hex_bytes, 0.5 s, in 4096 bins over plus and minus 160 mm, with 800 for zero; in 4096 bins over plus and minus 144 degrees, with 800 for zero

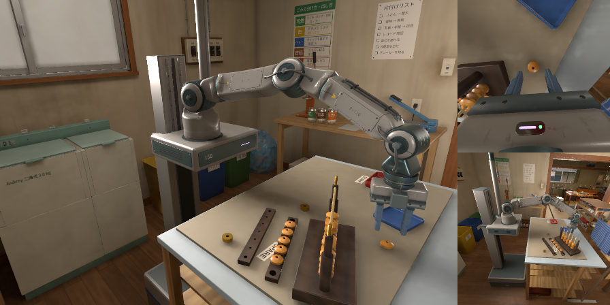R 388 420 588, 0 100 0, 92 1 -39, 46. Base. Camera 489, -1 33 94, 100 4 0

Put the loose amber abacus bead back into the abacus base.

804805897800800800954800800800
